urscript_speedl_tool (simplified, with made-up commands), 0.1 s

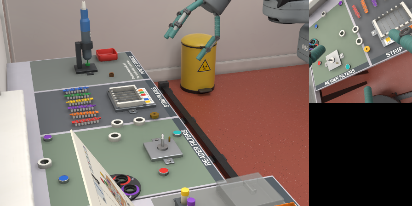R 66 437 1293, -58 75 -31, -48 -1 88, 128. Camera 643, 0 43 90, 100 0 0

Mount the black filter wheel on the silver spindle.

speedl(in_tool([-0.053, -0.002, 0.063, 0.00, 0.00, 0.00]), a=5)
rq_move(0)
